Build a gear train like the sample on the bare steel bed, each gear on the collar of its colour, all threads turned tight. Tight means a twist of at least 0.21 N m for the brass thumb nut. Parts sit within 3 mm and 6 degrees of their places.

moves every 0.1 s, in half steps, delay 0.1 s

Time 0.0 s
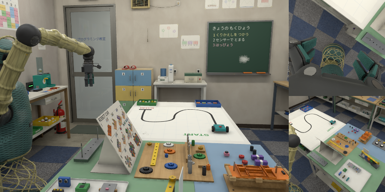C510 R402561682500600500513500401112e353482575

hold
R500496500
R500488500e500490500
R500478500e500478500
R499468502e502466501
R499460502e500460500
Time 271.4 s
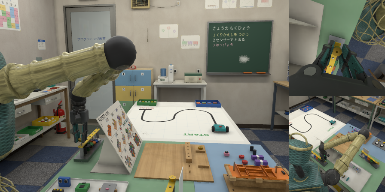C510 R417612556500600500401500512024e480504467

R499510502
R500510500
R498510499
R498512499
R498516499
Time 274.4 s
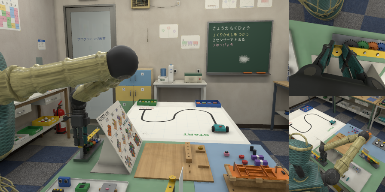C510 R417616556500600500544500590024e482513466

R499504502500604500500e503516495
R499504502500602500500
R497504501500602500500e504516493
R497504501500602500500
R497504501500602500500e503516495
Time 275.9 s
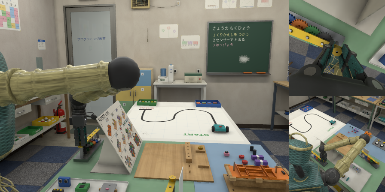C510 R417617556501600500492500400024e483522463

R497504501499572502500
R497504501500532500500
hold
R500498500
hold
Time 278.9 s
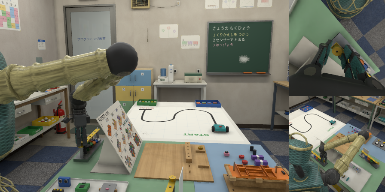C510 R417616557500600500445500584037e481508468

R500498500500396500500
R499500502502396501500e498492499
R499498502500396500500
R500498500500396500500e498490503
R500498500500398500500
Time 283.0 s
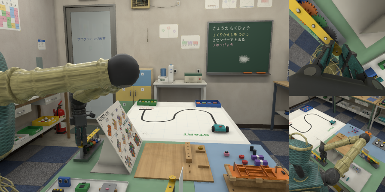C510 R417616556500600500523500403025e482520463

R498500499500604500500e501512496
R499500502500604500512e502514494
R499500502499578502500
R499500502500536500500
hold
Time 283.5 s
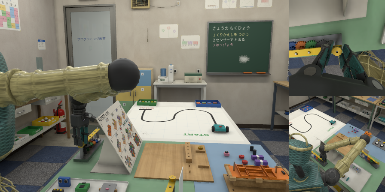C510 R417616556500600500446500416036e483523462

hold
hold
R498500499500456500500e500498500
R498498499500412500500
R500498500500396500500e498486506
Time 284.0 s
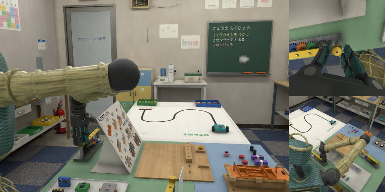C510 R417616556500600500462500407037e483521462

R499500502500396500500e499492504
R499500502500396500500
R500500500500396500500e498488506
R500498500500396500500e500492500
R500500500500396500500
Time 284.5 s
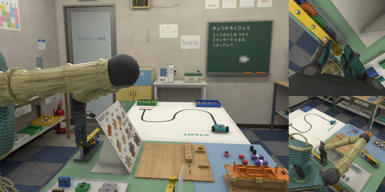C510 R417616556500600500556500417037e482519464

R500500500500396500500e498490506
R499498502500398500500
R500500500500398500500e499490502
R500500500500396500500
R498500499500396500500e499492504
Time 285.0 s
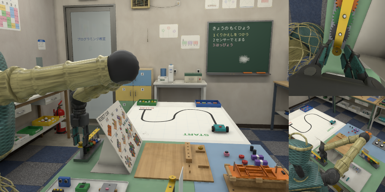C510 R417616556500600500600500500037e482515465

R499498502500396500500
R499500502500396500500e501490503
R499498502500396500500
R498498499500396500500e499490502
R500498500500396500500
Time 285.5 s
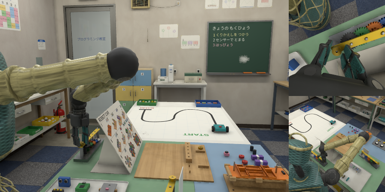C510 R417616556500600500556500583037e481512466

R500500500500398500500e499492502
R500500500502398501500
R500500500502396501500e498492499
R500498500500396500500
R499500502500396500500e498490506
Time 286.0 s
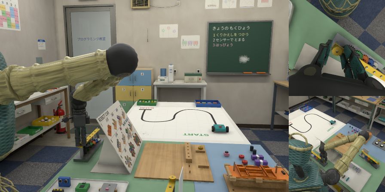C510 R417616556500600500472500596037e481510467

R499500502500396500500
R500500500500396500500e498490506
R500498500500396500500e498492506
R499500502500396500500
R499500502502396501500e497490501
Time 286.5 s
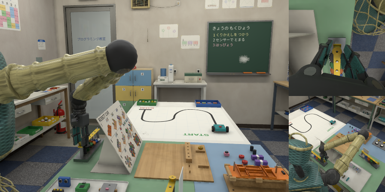C510 R417616556500600500402500521037e480506469

R500500500500398500500
R501498498500424500500e498494499
R499498502500464500500
hold
R500500500500500500463
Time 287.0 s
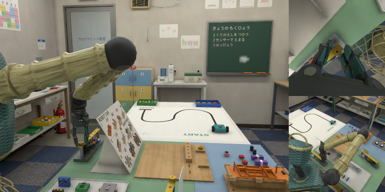C510 R417616556500600500409500458037e480504469

hold
hold
hold
hold
hold
R499500502500544500500
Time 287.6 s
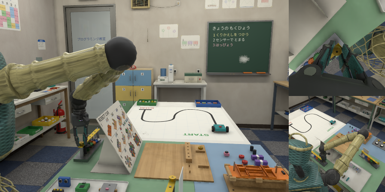C510 R417616556500600500409500458025e480505469

R499500502500588500500e502510497
R499500502500602500500
R499500502500604500500e503514495
R499500502500604500500e504516493
R499500502500604500500e503514495
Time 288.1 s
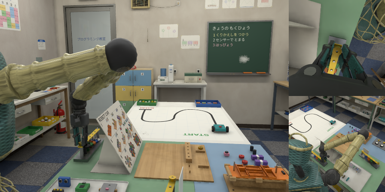C510 R417616556500600500407500537025e481507468

R499500502500604500500e502512497
R499500502500604500500e503514492
R499500502500604500500
R500500500500604500500e502512494
R500500500498604499500
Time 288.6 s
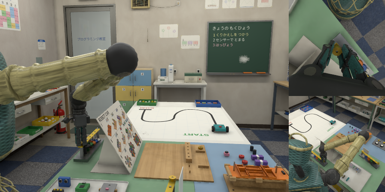C510 R417616556500600500478500598025e481510467

R500500500498604499500e503514499
R499500502500604500500
R500500500500604500500e502514494
R500500500500604500500
R500500500500604500500e503514492
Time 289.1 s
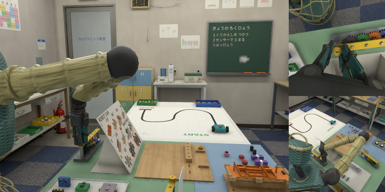C510 R417616556500600500569500573025e482513466

R500500500499604502500
R500500500499604502500e502514494
R500500500500604500500
R500500500498604499500e503514495
R500500500498604499500
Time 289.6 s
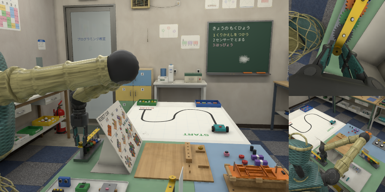C510 R417616556500600500600500493025e482516465

R500500500500604500500e502512494
R500500500500604500500
R500500500500604500500e502514494
R498500499500604500500
R498500499500604500500e502514494
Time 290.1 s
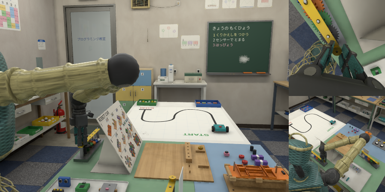C510 R417616556500600500541500409025e482520463

R498500499500604500500
R497500501500604500500e501512498
R497500501500602500512e501514498
R497500501500576500500
R499500502500534500500
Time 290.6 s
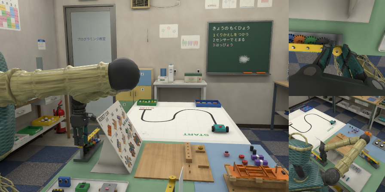C510 R417616556500600500450500413034e483523462

R499500502500508500500
R500500500
hold
hold
R499498502500492500500
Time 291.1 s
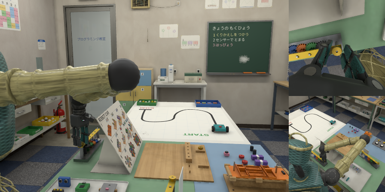C510 R417616556500600500443500418037e483523462

R500498500500456500500e498496503
R500500500500418500500e499496502
R498500499500400500500
R497500501500398500500e499490504
R499500502500396500500
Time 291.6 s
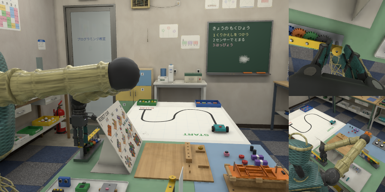C510 R417616556500600500491500400037e483521463

R500500500500396500500e498488506
R500498500500396500500e498488506
R500500500500396500500e498490506
R500500500500396500500e499494502
R499498502500398500500
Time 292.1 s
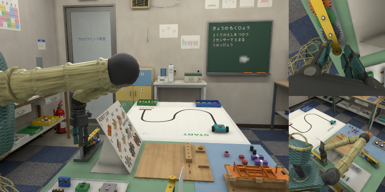C510 R417616556500600500583500445037e482518464

R500498500500398500500e499488502
R500498500500396500500
R498500499500396500500e498490506
R499500502500396500500
R499500502500396500500e499490504
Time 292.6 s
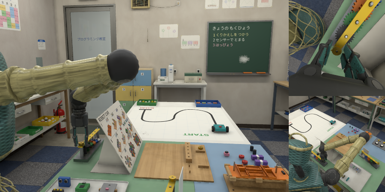C510 R417616556500600500593500538037e482514466

R499500502500396500500
R500500500500396500500e500490500
R500498500500396500500
R500500500500398500500e500490500
R500500500500398500500
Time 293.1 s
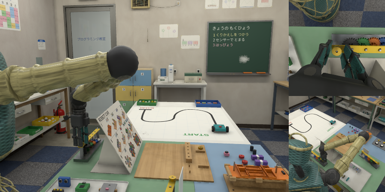C510 R417616556500600500530500596037e481511467

R500500500500396500500e500492500
R499498502500396500500
R497500501500396500500e499490504
R500498500500396500500
R500498500500396500500e499490502
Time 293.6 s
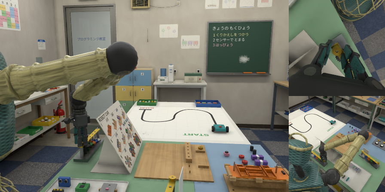C510 R417616556500600500430500572037e481508468

R499498502502396501500
R499502502499396502500e499492504
R500500500500396500500
R500500500500398500500e498490503
R500498500500424500500
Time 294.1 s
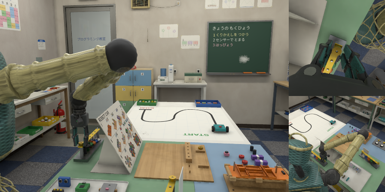C510 R417616556500600500402500482037e480505469

R500500500500466500500
R500500500500492500500
R498500499500500500463
hold
hold
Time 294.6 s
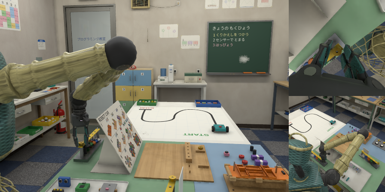C510 R417616556500600500409500458025e480504470

hold
hold
hold
R499500502500542500500e502508497
R499500502500586500500
R499500502500604500500e503512495
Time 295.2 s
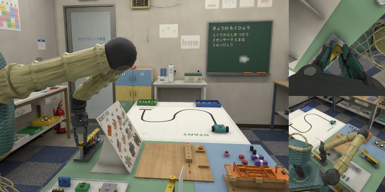C510 R417616556500600500401500489024e480505469

R499500502500604500500e504516493
R500500500500604500500
R500500500500604500500e502512494
R500500500500604500500e502516494
R500500500500604500500e503514492
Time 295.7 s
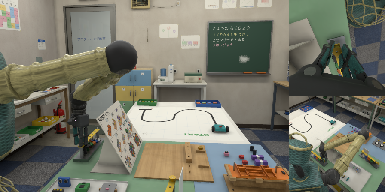C510 R417616556500600500435500576024e481509468

R499500502500604500500e502512497
R500500500498604499500e502514497
R500500500500604500500
R500500500500604500500e502512494
R500500500498602499500
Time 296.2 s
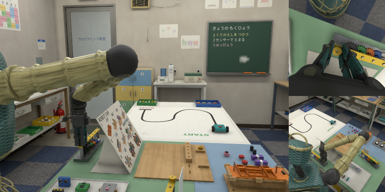C510 R417616556500600500527500596024e481512466

R500500500500602500500e501512498
R500500500500604500500e502516494
R500500500500604500500
R500500500499604502500e501512496
R500500500499604502500e499516497
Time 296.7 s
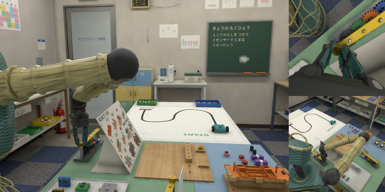C510 R417616556500600500595500532024e482515465

R500500500498604499500e503514495
R499500502498604499500
R499500502500604500500e502512497
R500500500500604500500
R500500500500604500500e502514494
